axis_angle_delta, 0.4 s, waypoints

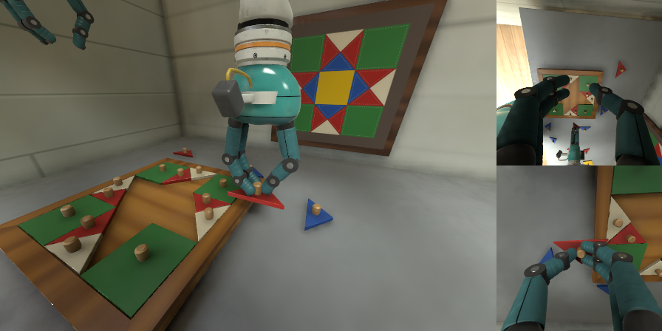R 381 119 86, -1 -1 -100, -4 100 -1, 4, tips 0 -11 146, 12 10 147, -12 10 147. L 375 529 303, 0 1 -100, 100 2 0, 29, tips 0 24 146, 12 -22 147, -12 -22 147. Base. Camera 184 41 208, 82 40 -41, 44 -90 0

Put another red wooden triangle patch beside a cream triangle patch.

right position: -5.5 9.0 -0.7; rotation: 0.60 -0.24 -0.76 0.9; gripper: 0.0; thumb: 0.0 0.3 -0.1; index: 0.0 -0.2 -0.1; middle: 0.0 -0.3 -0.1
left position: 0.0 0.0 0.0; rotation: -0.95 -0.30 -0.05 0.1; thumb: 0.0 0.0 0.0; index: 0.0 0.0 0.0; middle: 0.0 0.0 0.0
base: 0.0 0.0 0.0
